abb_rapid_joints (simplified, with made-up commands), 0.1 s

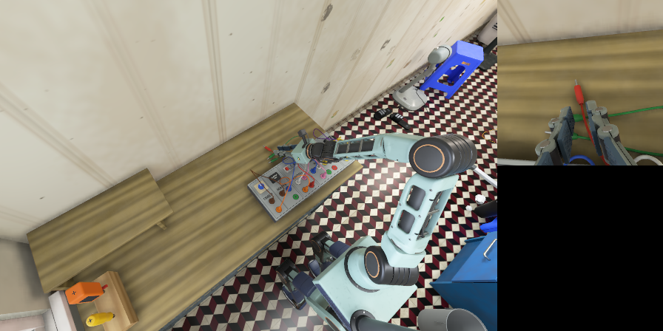R joints 38 29 22 123 116 17 30, 597 -78 57, 68 19 -71, 27 -96 1, 20. Torso joints 311. Base. Camera 248 396 952, 36 -30 -88, -58 -81 4
MoveAbsJ [38.4,28.8,22.3,123.0,115.6,16.8,30.3], v10, fine, tool0;
g_MoveTo 20.1;
Set_torso [310.6];
Set_base [0.0,0.0,0.0];

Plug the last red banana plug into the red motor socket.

MoveAbsJ [34.7,32.7,20.6,119.1,118.7,16.2,27.7], v200, fine, tool0;
Set_base [0.0,0.1,0.0];
